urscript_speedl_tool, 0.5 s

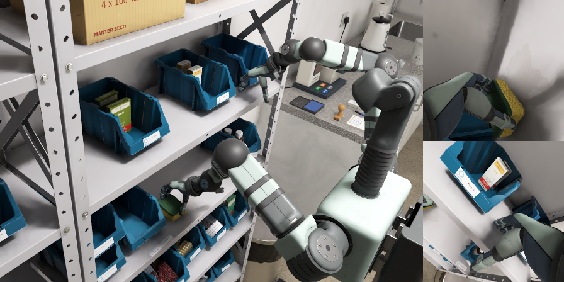R 195 628 1195, 0 100 0, -79 0 61, 81, tips 13 -10 103, 18 89 104, 3 90 105, -11 90 102. L -39 986 1044, -34 93 -15, 65 11 -75, 77, tips 13 8 104, 17 -82 104, 4 -82 105, -10 -75 102. Camera 1012, 5 57 82, 100 -9 0

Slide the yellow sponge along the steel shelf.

speedl(in_tool([0.000, 0.000, 0.000, 0.00, 0.00, 0.00]), a=5) # right
rq_move(0) # right
set_thumb([0.000, 0.000, 0.000]) # right
set_index([0.000, 0.000, 0.000]) # right
set_middle([0.000, 0.000, 0.000]) # right
set_ring([0.000, 0.000, 0.000]) # right
speedl(in_tool([-0.012, 0.000, -0.030, -0.10, 0.45, -0.02]), a=5) # left
rq_move(0) # left
set_thumb([-0.004, 0.052, -0.027]) # left
set_index([0.001, -0.061, -0.029]) # left
set_middle([0.000, -0.061, -0.026]) # left
set_ring([0.000, -0.068, -0.024]) # left
